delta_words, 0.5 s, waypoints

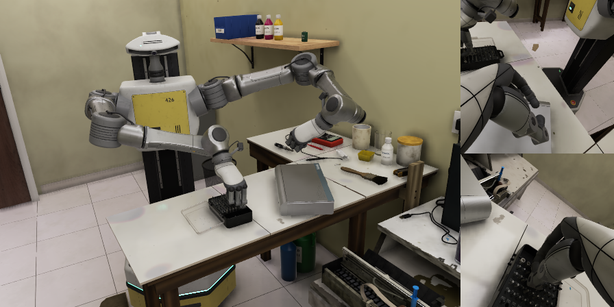R -11 605 1090, 0 100 -1, 42 -1 -91, 0, tips 19 46 121, 20 56 123, 7 49 68, -11 46 60. L 223 497 1345, -3 75 67, 94 -20 26, 5, tips 17 -35 122, 18 -67 124, 7 -46 80, -11 -43 71. Base. Camera 649, -2 36 93, 100 6 0

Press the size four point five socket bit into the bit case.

R up 2 away 1 tipaway 0t503527486i506474481m500499500r500499501 L right 8 down 2 away 5 tipnear 1 cw 4 close 1t500500500i500501500m500500500r500500500 B500500500
